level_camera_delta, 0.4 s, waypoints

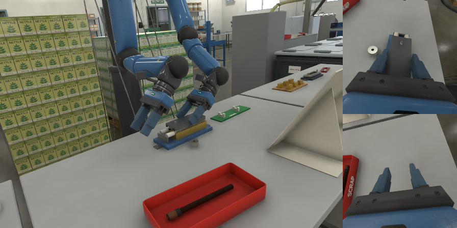R -116 279 636, -56 71 -44, -62 0 79, 48. L 27 322 798, -66 54 -52, -62 0 79, 58. Base. Camera 390, -3 35 94, 100 8 0

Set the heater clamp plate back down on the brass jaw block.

R500500500 L500508501500500500487 B500500500
